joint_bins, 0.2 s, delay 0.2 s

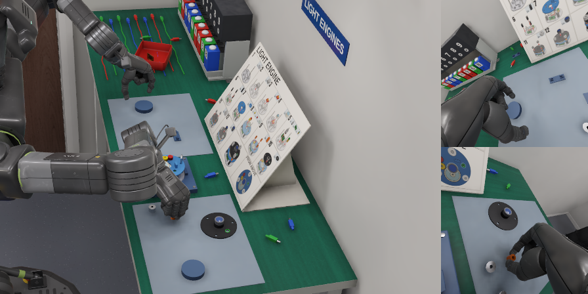R joints 120 34 -119 121 69 -93 136, 467 -188 23, 0 0 -100, 65 -76 0, 1, tips 15 34 124, 16 57 125, 7 44 70, -10 40 62, -21 39 56. L joints 131 60 -112 133 68 -85 93, 444 245 112, 0 0 -100, -94 -34 0, 40, tips 15 -9 124, 15 -84 125, 7 -44 75, -9 -40 66, -21 -39 59. Torso joints 179. Base. Camera 163 -1469 1246, 24 76 -60, 97 -25 8

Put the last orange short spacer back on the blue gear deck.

133 107 139 105 152 116 136 0 128 128 128 128 128 128 128 128 127 128 128 128 127 127 127 127 128 127 128 127 129 128 104 128 128 128 128 128 128 128 128 128 128 128 128 128 128 128 129 128 128 128
